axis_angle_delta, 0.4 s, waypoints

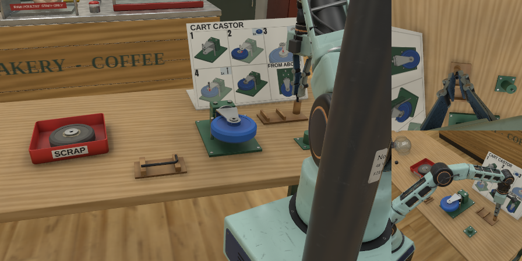R 570 -355 90, -1 0 -100, -99 -14 2, 11. Base. Camera -267 366 509, 81 -35 -47, -40 -92 -1

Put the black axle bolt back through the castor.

position: 0.1 0.0 6.1; rotation: -0.14 -0.38 0.91 0.2; gripper: 0.0
base: 0.0 0.0 0.0
